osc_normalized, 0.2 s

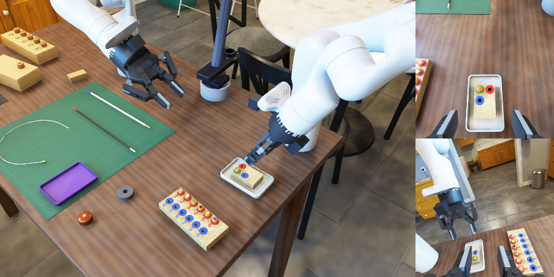R 357 114 1049, 4 90 -44, 94 -18 -28, 33. L 276 309 922, -4 -46 -89, -100 10 0, 66. Camera 843 554 1507, -61 -42 -67, -57 82 0

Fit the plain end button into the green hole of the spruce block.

done
